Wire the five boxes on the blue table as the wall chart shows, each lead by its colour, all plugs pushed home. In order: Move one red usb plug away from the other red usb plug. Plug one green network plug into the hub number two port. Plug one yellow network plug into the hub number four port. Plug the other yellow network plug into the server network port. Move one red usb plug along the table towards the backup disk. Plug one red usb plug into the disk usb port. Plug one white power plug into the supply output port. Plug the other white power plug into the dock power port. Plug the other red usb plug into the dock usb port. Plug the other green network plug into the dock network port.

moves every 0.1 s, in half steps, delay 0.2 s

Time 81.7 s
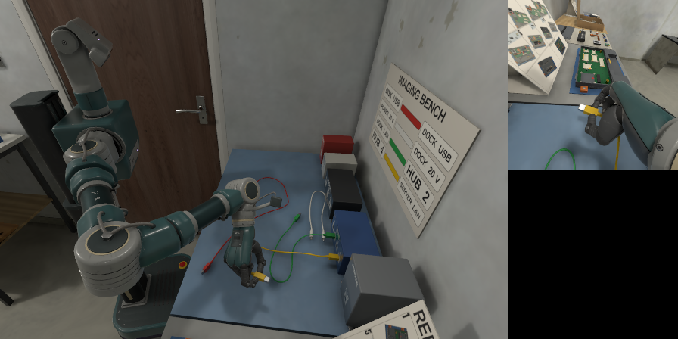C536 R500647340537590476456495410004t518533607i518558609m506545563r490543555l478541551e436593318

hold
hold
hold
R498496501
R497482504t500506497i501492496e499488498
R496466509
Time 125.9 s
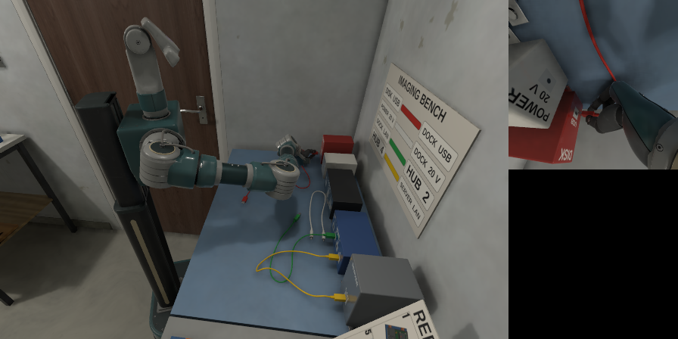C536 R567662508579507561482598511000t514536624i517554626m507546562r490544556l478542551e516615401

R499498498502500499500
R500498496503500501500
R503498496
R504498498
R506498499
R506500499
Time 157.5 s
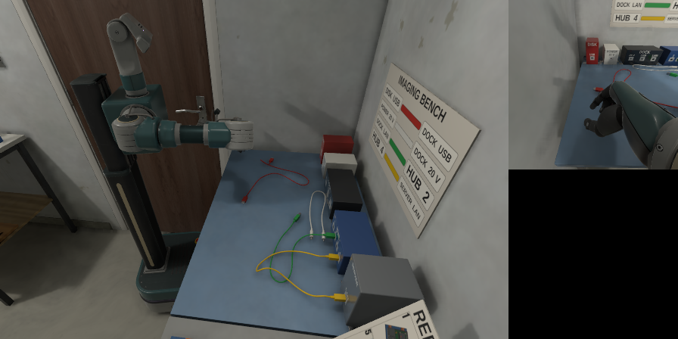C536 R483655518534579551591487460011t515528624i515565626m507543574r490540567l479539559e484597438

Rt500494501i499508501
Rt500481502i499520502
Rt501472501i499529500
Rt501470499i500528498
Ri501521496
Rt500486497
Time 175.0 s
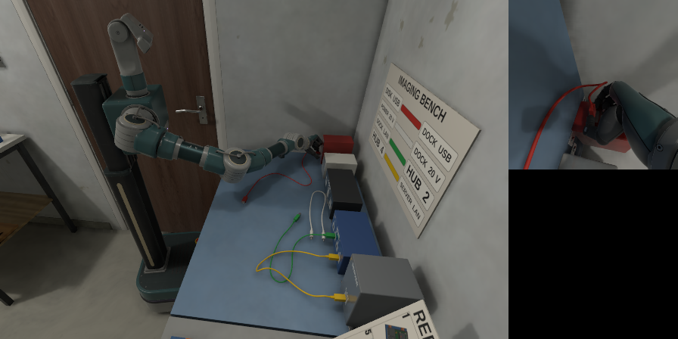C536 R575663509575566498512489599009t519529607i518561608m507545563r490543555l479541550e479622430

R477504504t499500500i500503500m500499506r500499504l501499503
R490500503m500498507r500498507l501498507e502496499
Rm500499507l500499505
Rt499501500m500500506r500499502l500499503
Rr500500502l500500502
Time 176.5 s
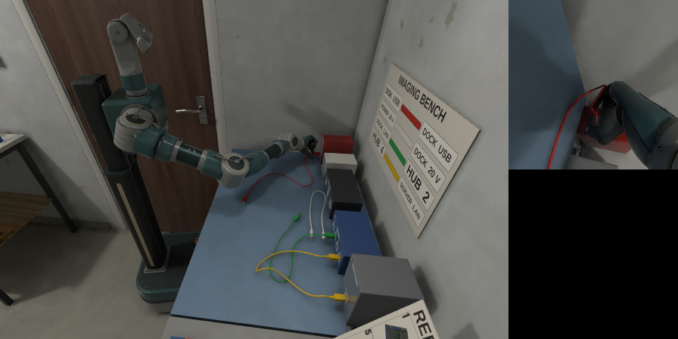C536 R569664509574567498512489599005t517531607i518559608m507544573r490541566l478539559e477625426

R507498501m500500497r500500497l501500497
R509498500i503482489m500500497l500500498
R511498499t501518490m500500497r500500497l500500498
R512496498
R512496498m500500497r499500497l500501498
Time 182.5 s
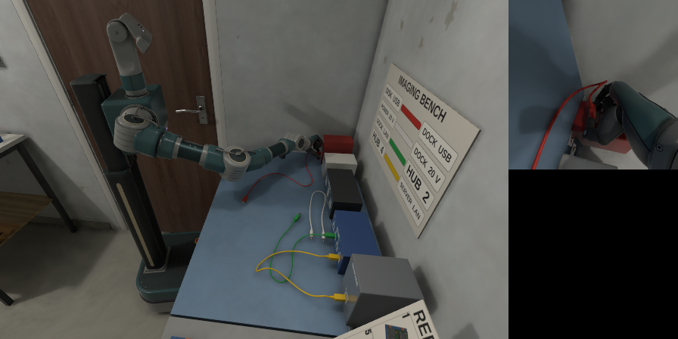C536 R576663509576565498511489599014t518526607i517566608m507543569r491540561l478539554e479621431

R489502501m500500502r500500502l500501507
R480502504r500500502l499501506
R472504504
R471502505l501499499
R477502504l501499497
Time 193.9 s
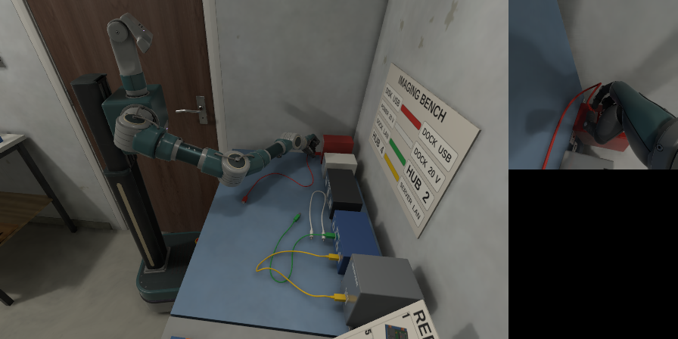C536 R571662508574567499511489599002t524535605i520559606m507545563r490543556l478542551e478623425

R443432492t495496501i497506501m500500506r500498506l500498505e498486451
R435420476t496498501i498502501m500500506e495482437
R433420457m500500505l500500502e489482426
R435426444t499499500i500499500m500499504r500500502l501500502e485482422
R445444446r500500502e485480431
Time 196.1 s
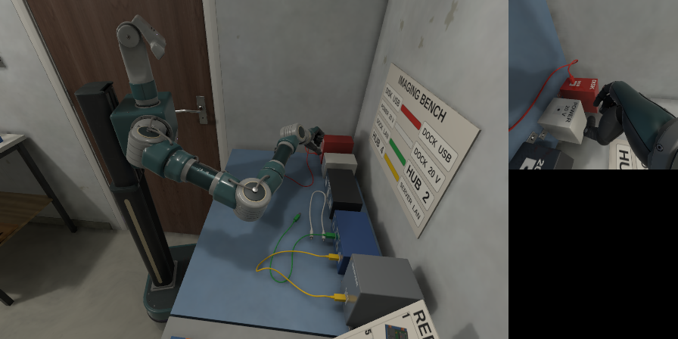C536 R569638477574567503506489599011t518528606i518566608m507543574r490540566l479539559e494617381

B523462510
B517471508
B511483505
hold
hold
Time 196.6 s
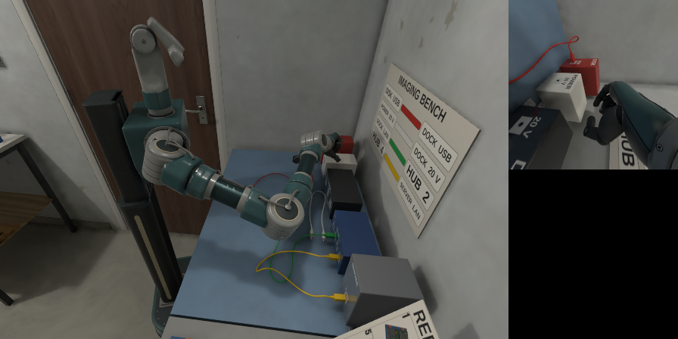C536 R583638465574567506503489599011t518528606i518566608m507543574r490540566l479539559e513617366

hold
hold
hold
hold
hold
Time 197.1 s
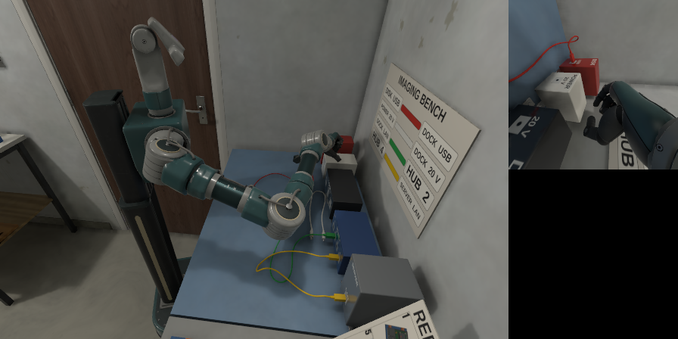C536 R582637466574567506502489599011t518528606i518566608m507543574r490540566l479539559e515617365

hold
R488500486500494504500i500499500
R480504468499488510500
R470508441496476518500
R462512425494464526500
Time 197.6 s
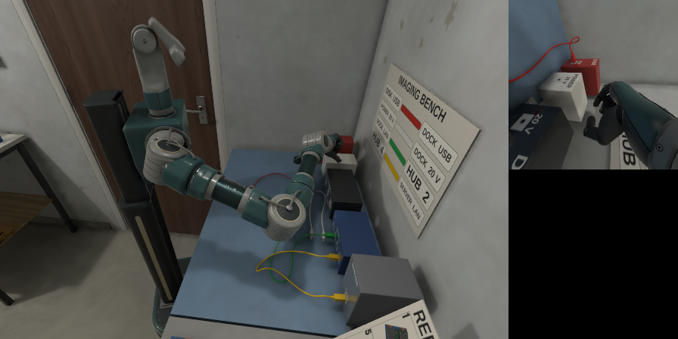C536 R582638464573568508500489599011t518528606i518565608m507543574r490540566l479539559e515617364

R460510419494458531500
R462508425490454533500t500501500
R465508435489452534500
R466506441486452533500
R468508442483452532500
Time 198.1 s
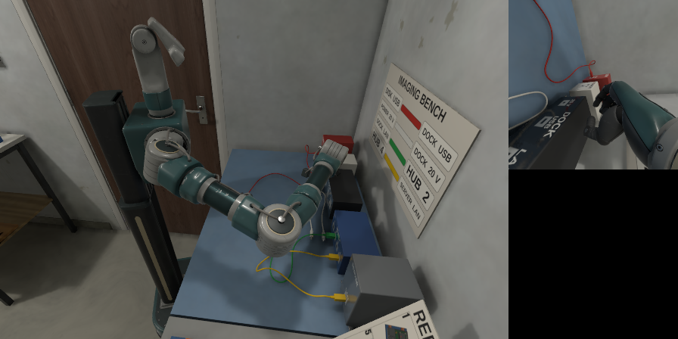C536 R572641446550584522471492595011t518529606i518565608m507543574r490540566l479539559e510611349

R469506444480452529500
R468508445476452527500
R466508446473454526500
R466510446470454525500
R468508445470452523500
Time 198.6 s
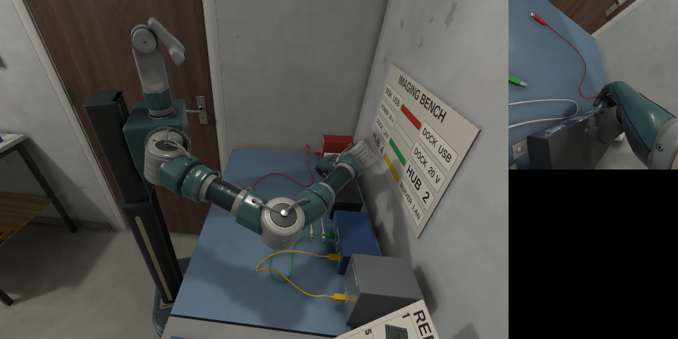C536 R564644431518596522437494578010t518529606i518565608m507543574r490540566l479539559e512608351

R465510444468452520500
R464510442467452515500e514474526
R459514438466454512500e512462514
R457518434465454510500e507458505
R458540436466458509500e503464501
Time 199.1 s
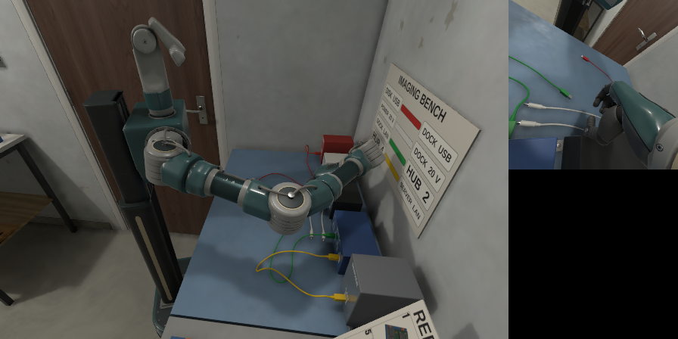C536 R555647416497600500412497548010t518529606i518565608m507543574r490540566l479539559e516603359

R464558442470464507500e501472502
R477550462481476503500e502478504
R489526483e501488502
R496508497
hold
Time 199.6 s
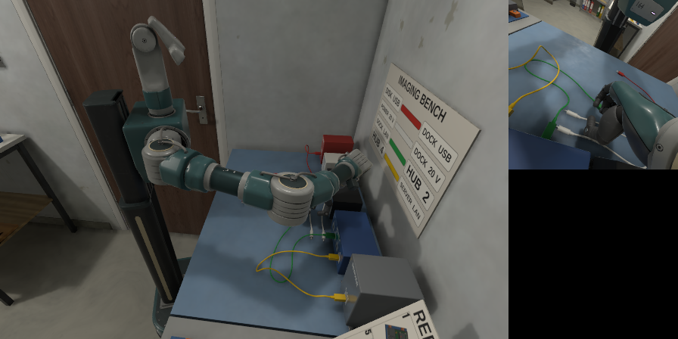C536 R547657402495597477402500521010t518529606i518565608m507543574r490540566l479539559e517595358

R498500501
hold
hold
hold
R496508497499500498500
R495518496498500496500
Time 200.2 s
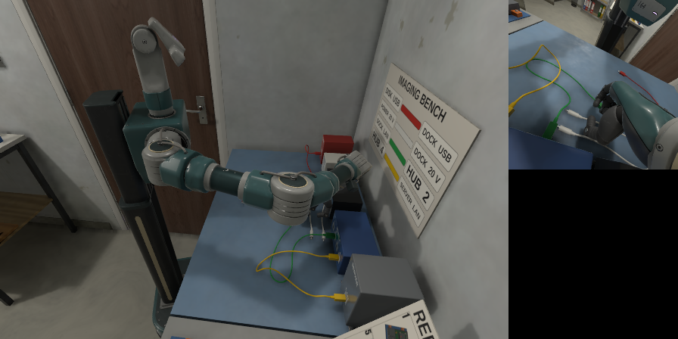C536 R547658402495597477402500520010t518529606i518565608m507543574r490540566l479539559e517594358

R492538490497500490500
R492550489495502487500
R492556486496502489500
R495548491498500492500
R496532497
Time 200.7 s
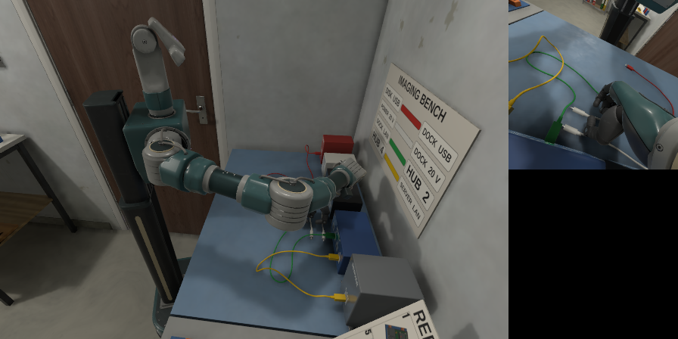C536 R546666399501597474402507521010t518529606i518565608m507543574r490540566l479539559e516597356

R498516501
R498506501
hold
hold
R498502501t500505500i500495500
hold
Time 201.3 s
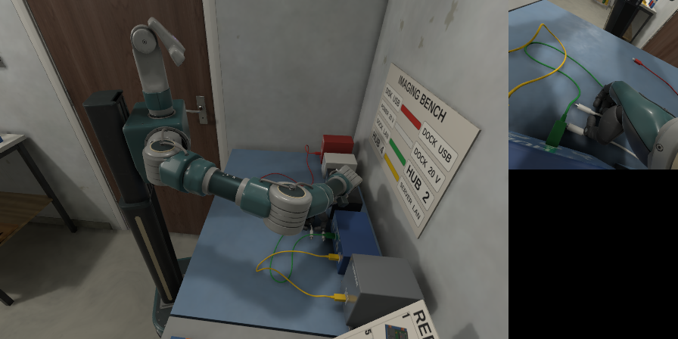C536 R546672398503597474403509521010t518529606i518565608m507543574r490540566l479539559e515599356

R500504500i500495500
Ri501496501
Ri501496501
Rt499501500i500496501
Rt500503500i500496501
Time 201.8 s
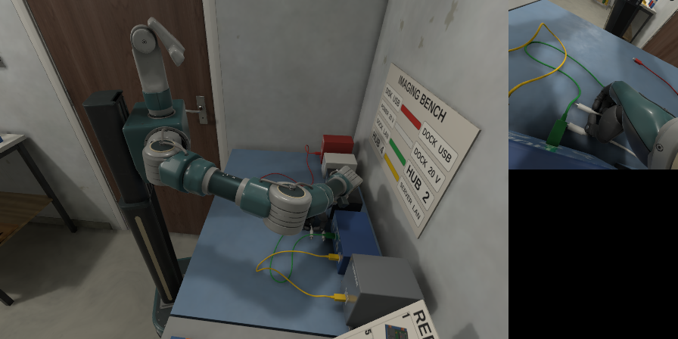C536 R546672398503597474403509521001t518534606i519558607m507543574r490540566l479539559e515600356

Rt500503500i500496501
Rt500499500i500500501
Rt501505496i501496497m500500498r500501499l500500499
Rt502511493i502491494m500500497r500500497l501500497
R498500501t502515491i503488492m500500497
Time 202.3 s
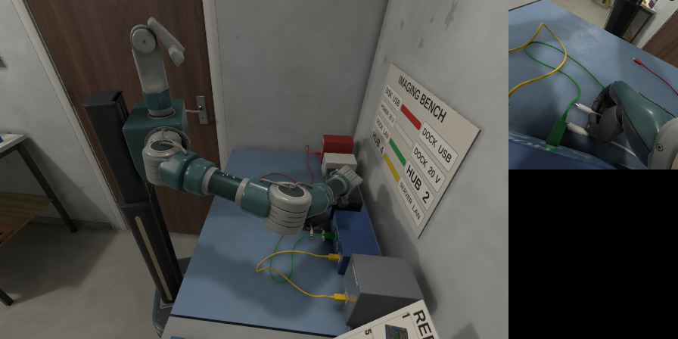C536 R546672398503597474403509521000t517535607i519554608m507543574r490540566l479539559e515600356

Ri503487492m500500497r500500497l501501497
Rt502514492m500500497r500500497l501501497
R499494503i503487492m500500497r500500497
R498488501t502515492m500500497r500500497l500500498
R498478501t501513494i502489494m500500497r500500497l500500498
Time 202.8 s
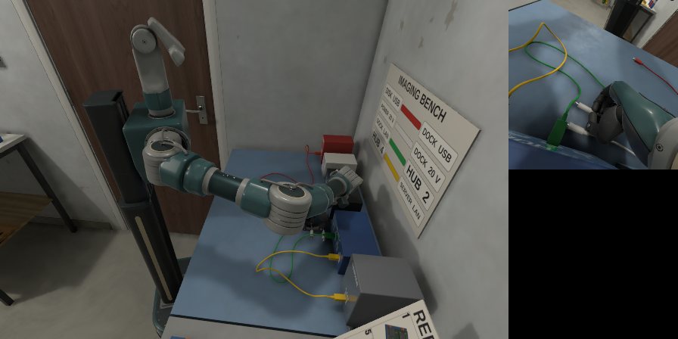C536 R546673398503597474403509521000t518537605i519553607m507543569r490540561l479540555e515600356

R496472502t501508496i502493496m500500497l500500498
R496468502t500507497i501493497m500500497r500501498l500501498
R496470502i500493496m500500497
R498480501m500501498
Rr499501499l500501499
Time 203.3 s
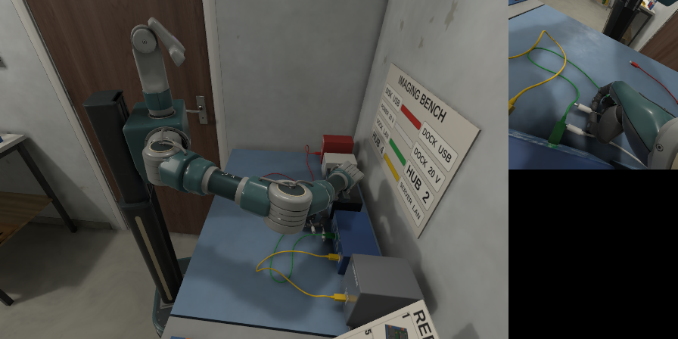C536 R546667398504597474403509521000t517537606i520553608m507543565r491541557l479540552e515598355

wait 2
Rm500501499r500502499
hold
R496494502t501508496i501492496
R493482508
R487466518500498500500
R476446536501492497500
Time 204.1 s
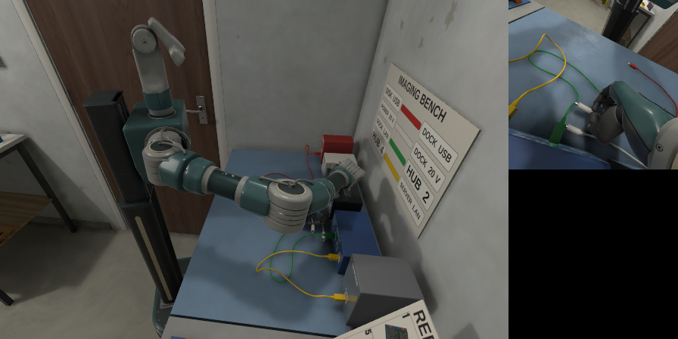C536 R546665398503597474403509521000t517537606i519553608m507545562r490543556l478542551e515596354

R464430551502482495500
R453424564502474492500
R449426569504468491500e508448523
R445432571505464488500e508434532
R444434574505460488500t501510495i502491494e508440536
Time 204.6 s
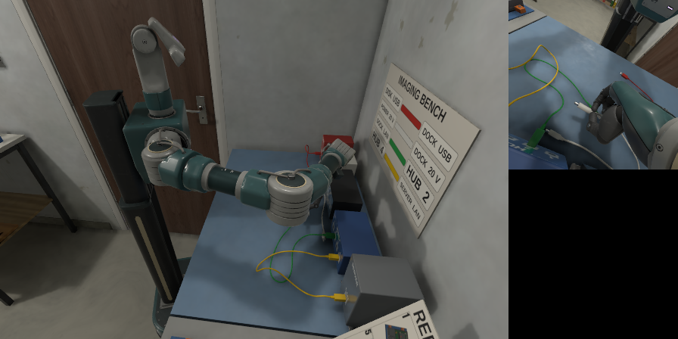C536 R540652408509597476401512510000t517537606i519553608m507545562r490543556l478542551e516590356

R444440576508456489500t502512494i503489493e511456544
R448446581510454490500t502514492i503488491
R451454586510454490500t502515491i503486490
R453460589510454490500t503517490i504484489
R458464594513454491500t503518489i504484488
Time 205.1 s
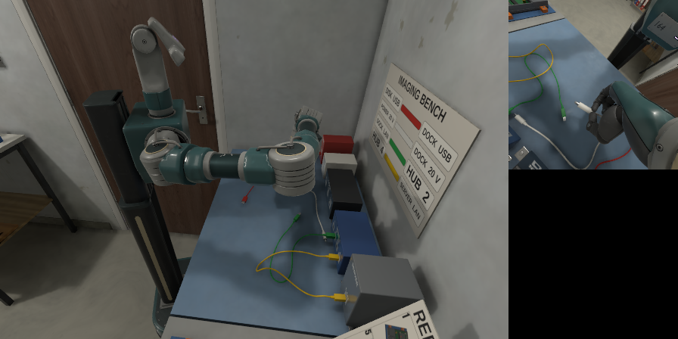C536 R528636427526596488406523476000t517538606i519553608m507545562r490543556l478542551e518577365

R460468595514456492500
R461472596512458493500t502516490i503485489
R465476599511462494500t501511494i502489493
R467480598511466494500t501508496i502491495
R472484591510472497500
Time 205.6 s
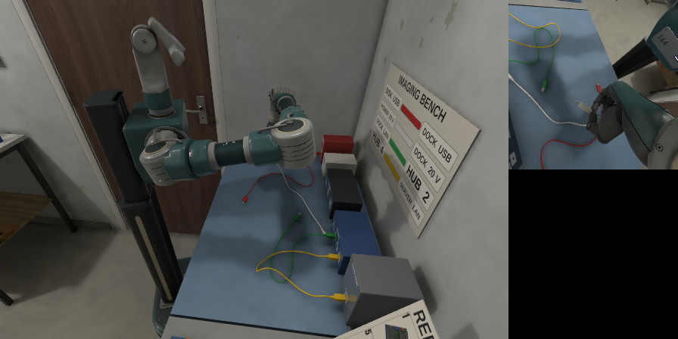C536 R518627450534594510423534446000t517538607i519553608m507545562r490543556l478542551e520572383

R476488572508480498500t501509495
R483492553506486499500
R489494531
R494496515502496499500
R498498505
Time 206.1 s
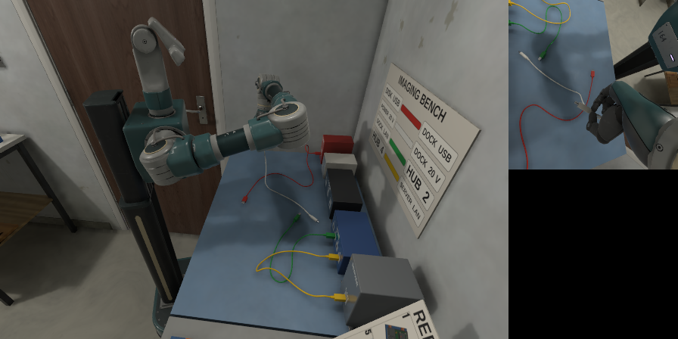C536 R512623471532592524437540433000t517538607i519553609m507545562r490543556l478542551e519570400

hold
hold
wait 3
R498502501
hold
hold
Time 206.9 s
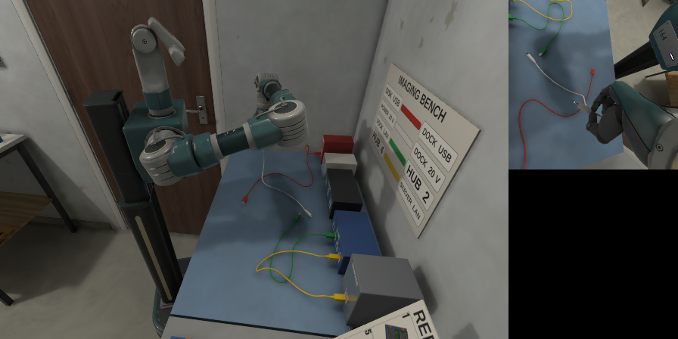C536 R512623473532591525439540432000t517538607i519553609m507545562r490543556l478542551e519570402

hold
R496484500e493474499
R497468504500498500500e485452501
R500456521501492497500
R504464541504484495500
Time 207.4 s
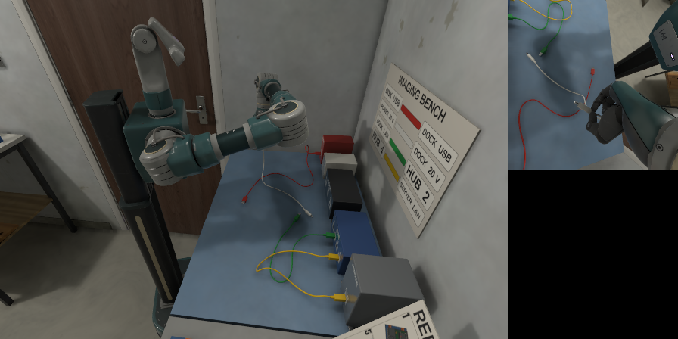C536 R512623473532591525439540432000t517538607i519553609m507545562r490543556l478542551e519568402

R517502557506474494500
R534548559508468493500
R553582539511464494500t501511494i502490493
R566592516512460493500t502513493i503488492
R573598496512460493500t502514491i503486490
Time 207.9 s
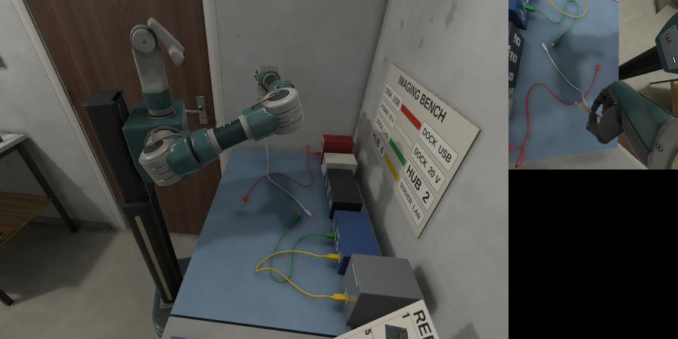C536 R515620483530589534452545425000t517538607i519553609m507545562r490543556l478542551e516565408

R571598493513460495500t502516490i503485489
R570600494511464496500t503518489i504483488e518576470
R565602494510468497500t503519487i504482486e512570473
R556598494508476498500e507562485
R543584495505484497500e504552491
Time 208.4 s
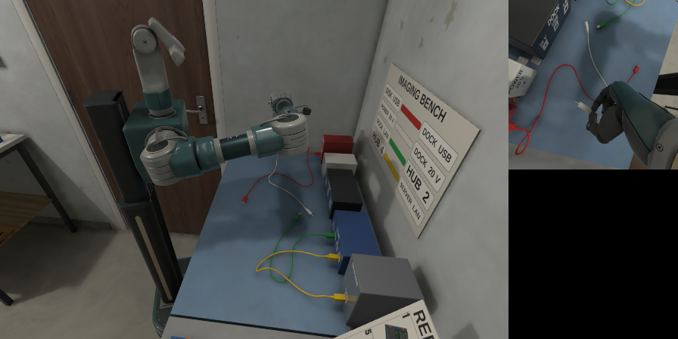C536 R532644485519584551480554418000t517538607i519553609m507545562r490543556l478542551e521581403

R526554497e501536497
R511526499
R503508501
R498502501t502515491i503485490
Rt501511494i502489493r500501499l500501500
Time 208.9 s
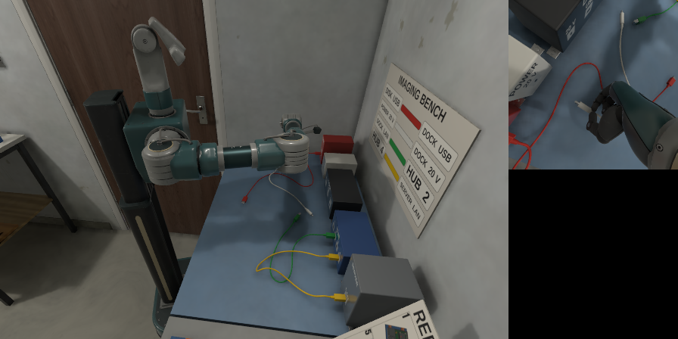C536 R542662484513582556491557419000t517538607i519553609m507545562r490543556l478542551e522592401

Rt501510495i502490494
hold
R503500501
R509500500
R522502499501498502500
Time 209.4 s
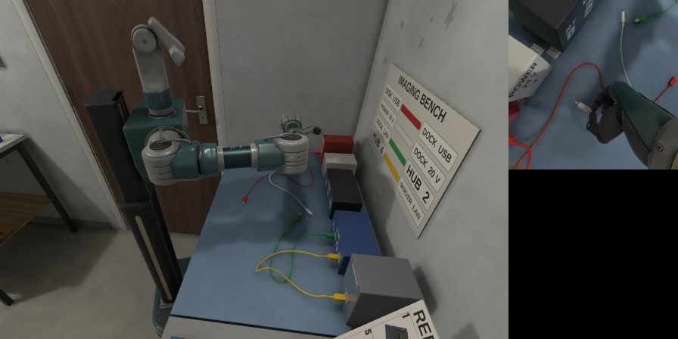C536 R542662484514582556491557419000t517538607i519553609m507545562r490544555l478542550e522592401

R538502500r500499500
R551502497499498503500
R555502497499496503500
R553502496
R546500497
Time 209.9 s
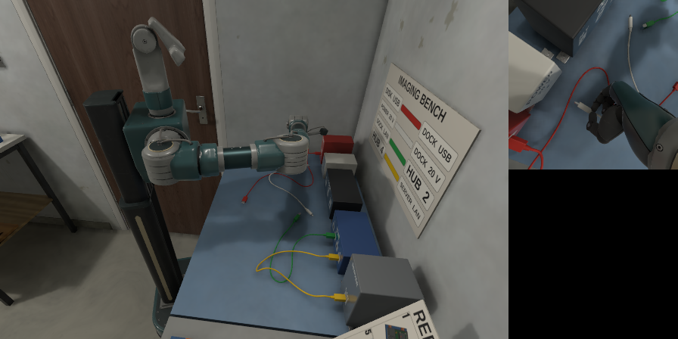C536 R549663484512582556491557419000t517538607i519553609m507545562r490543555l478542550e522593402

R535498497t501511494i502489493
R521498497500500500500t501510495i502490494
R509500500
Rt501510494
hold
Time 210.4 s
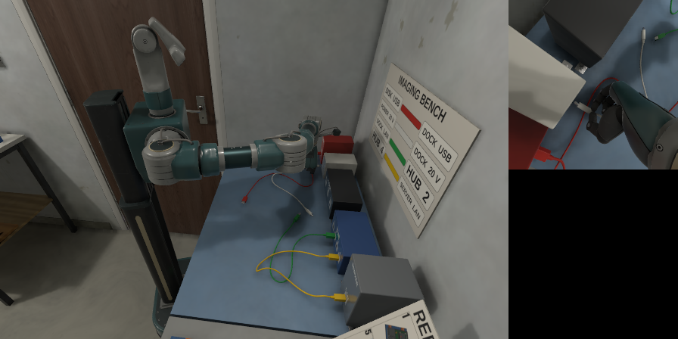C536 R560663483510582556491557418000t517538607i520553609m507545562r490543555l478542550e521594405

hold
R500498500500504500500
R502498499501510502500
R504498500
R506500499
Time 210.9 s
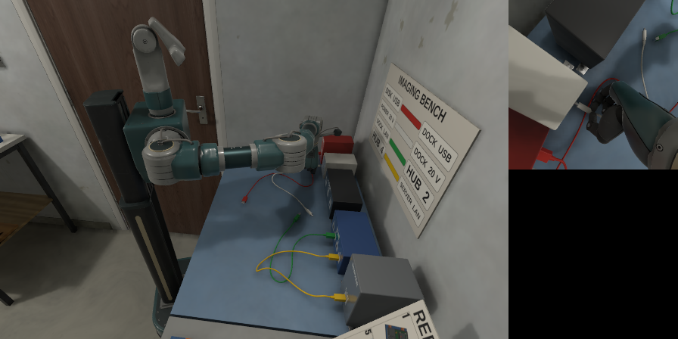C536 R560663483510582556491557418000t517538607i520553609m507545562r490543555l478542550e521594405

R506500499
R504500500
R507498501
R509498500t502511494i502489493
R511500499t502513492i502487491
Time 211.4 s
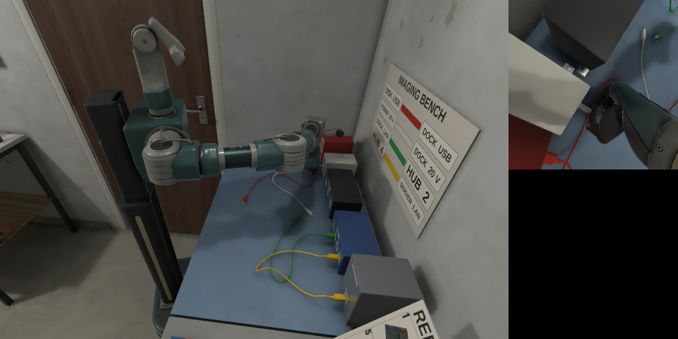C536 R562663483511582556487557419000t517538607i520553609m507545562r490543555l478542550e521595406

R510500497t503515491i503486490
R510500497t503516490i504484489
Rt503518488i504483487
Rt504520487i505481485
hold
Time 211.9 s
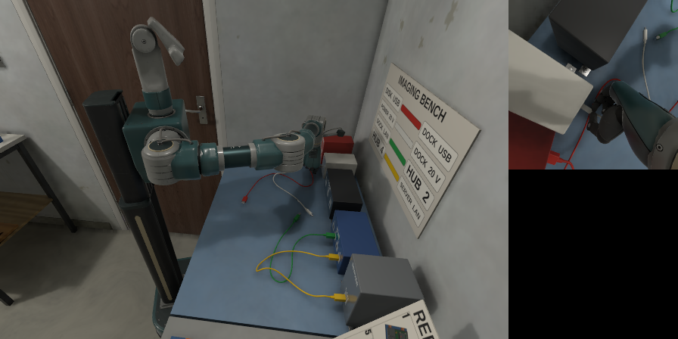C536 R563663483511582556487557419000t516538607i519553609m507545562r490543555l478542550e521595407

hold
R506498494t504519488i504482486
R508498493
R510498492
R512498493t504518489i504482487
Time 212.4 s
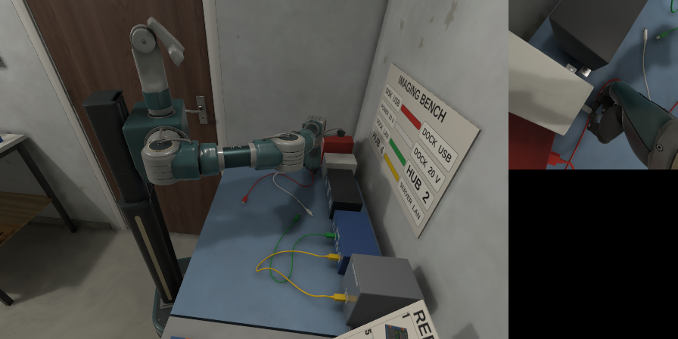C536 R563663483511582556487557419000t516538607i519553609m507545562r490543555l478542550e521595407

R517498493
R519498492
R521498493
R523496492
R521496493
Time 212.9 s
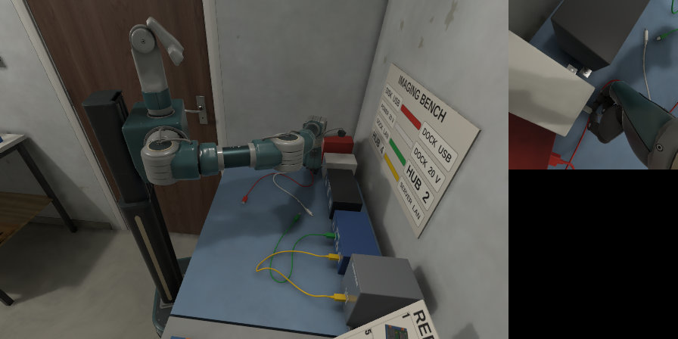C536 R564664483510582556488557419000t516539607i519553610m507545562r490543555l478542550e521595407

R521496493
R523496492
hold
hold
R506494494t504515490i504485488m500500501r499500501l501499501
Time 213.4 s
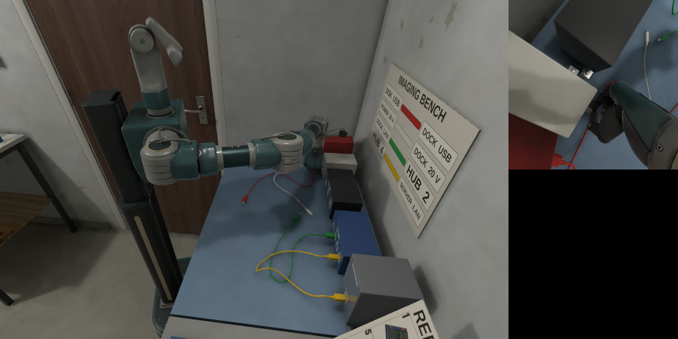C536 R565663483510582556487557419000t515539607i519553610m507545562r490543555l478542550e521596408

R494490497t503504495i501496494m500499505r500499502l501498503
R492490498t502493500i499509498m499499509r500498506l501498506
R494490497t501488501i498514499m499499506r500498509
R494488494t501486502i498515500l500499503
R491480491t500491501i499508500m500500502r500499505l500500502
R486452483498502501500t500498499i500502500m500500504
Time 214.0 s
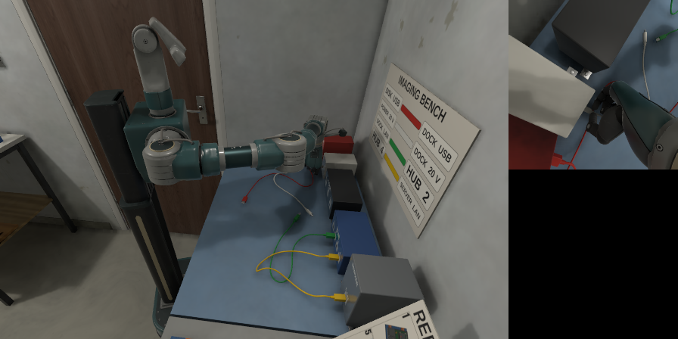C536 R565662482511582556487557419004t517533607i518560607m506544570r490541561l479540556e521594406

R477424470496506500500i500499500l500500502
R465420444487520498500
R456438424478536498500m500500501
R456464415470546500500l500500501
R459482417467550502500
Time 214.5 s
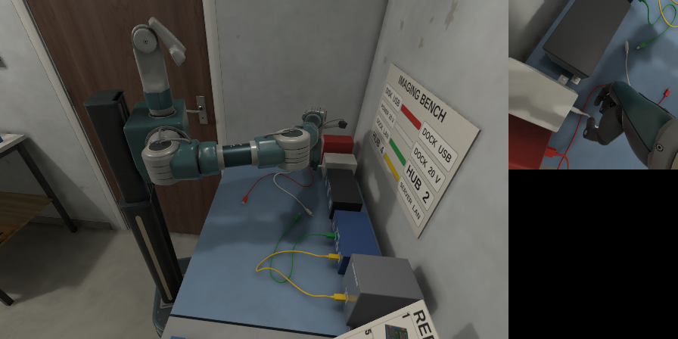C536 R561650475515584553483555418015t517526607i517568608m506544574r490540566l478540558e522586398

R462496423466552505500l501499501
R466500425467552507500e498486492
R469502426467552511500e496478497
R469502423468552513500e496468500
R469510421470552516500e495472496
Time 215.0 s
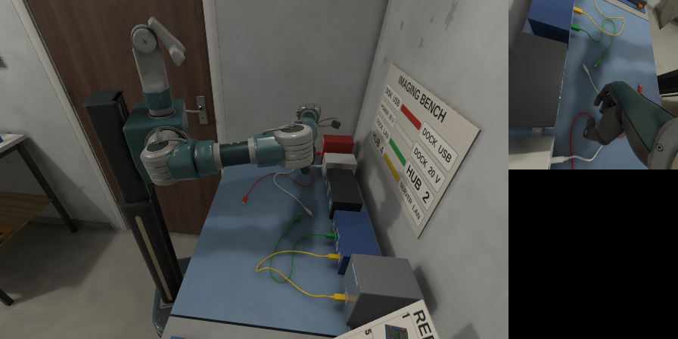C536 R552645453529594520448533421015t517526606i517568608m506544574r490540566l479539560e522580391

R469520419473550517500e496480489
R477546424476546518500e501510490
R484566433479540516500
R493558458488524511500
R498532483
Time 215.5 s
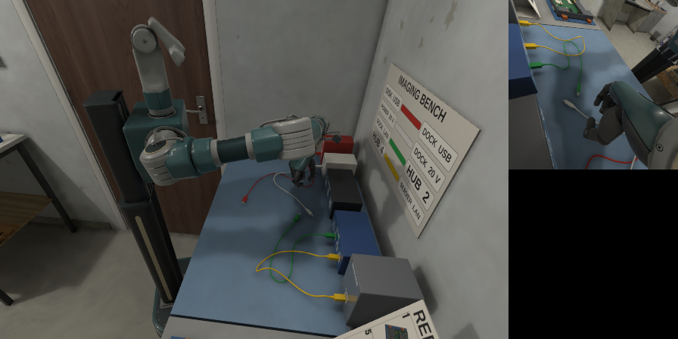C536 R544649432518597485416507446015t517526606i517568608m506544574r490540566l479539560e521575389

R497510499
R496502502
hold
hold
hold
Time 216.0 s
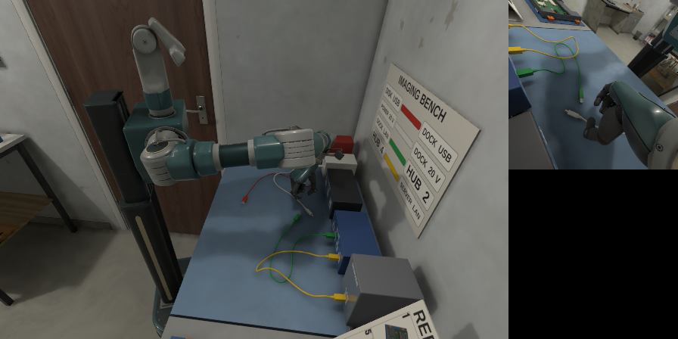C536 R543658426511597479411500455015t517526606i517568608m506544574r490540566l479539560e522580388

R499508498
R500520496
R502540492
R505552488
R505556488498498501500
R502550492
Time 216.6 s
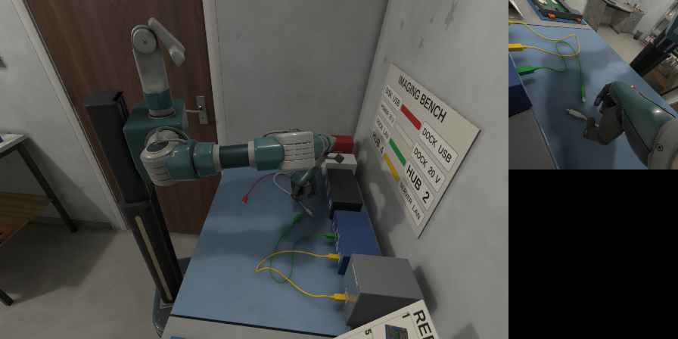C536 R544662425511597479411500455015t517526606i517568608m506544574r490540566l479539560e522582388

R499536498
R498518501501500497500
R498506501
hold
hold
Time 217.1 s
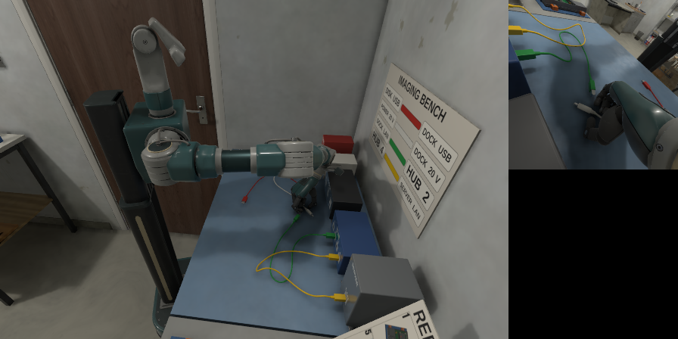C536 R545673423511597478411500454015t517526606i517568608m506544574r490540566l479539560e523589389

R498502501t500505500i500495500
R498504501
hold
Ri500495500
hold
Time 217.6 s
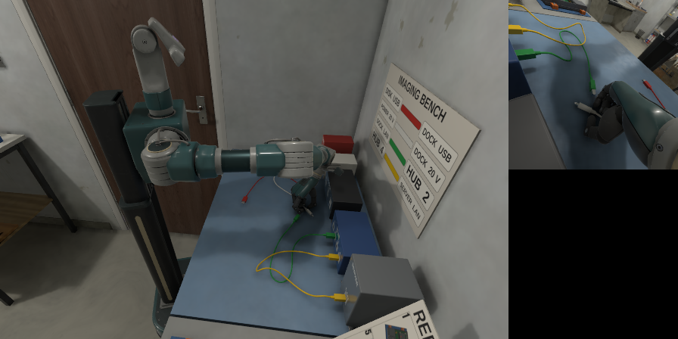C536 R545673423512597478411500454009t517530606i518564607m506544574r490540566l479539560e523589389

Rt500502501i501496501
Rt500503501i500496501
Ri500496500
Rt500503500i500495500
Rt500503500i501495500
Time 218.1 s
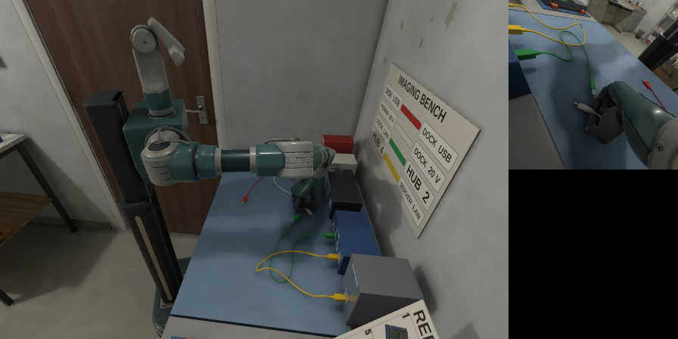C536 R545673423512597478411500454003t518533606i518558608m506544574r490540566l479539560e523589389

R496504500t500503500i501495500
Rt500501500i500498500
Rt500503498i500496498m500500499r500501498l500500499
R498500501t501511494i502490493m500500497r500500497l500500497
R498496501t502516491i503485490r500500497
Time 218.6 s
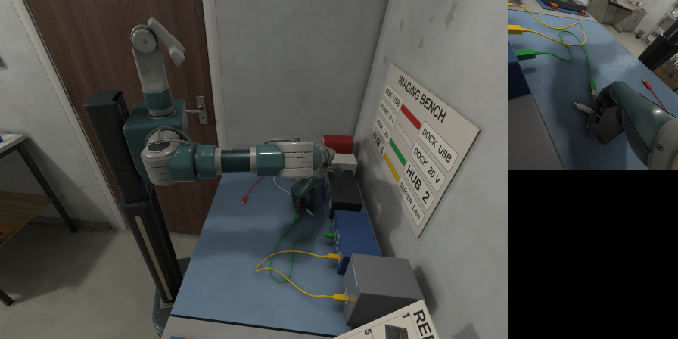C536 R545673423511597478411500454000t518536606i519554608m506544574r490540566l479539560e523589388

R496486502t502516491m500500497r500500497l501500497
R496478502t501512494i502489494m500500497r500500497l501501497
R496470502t501507497i501493497m500500497r500500497
R498466501m500500497r500500497l500500498
R498470501m500500497r500500497l500500498
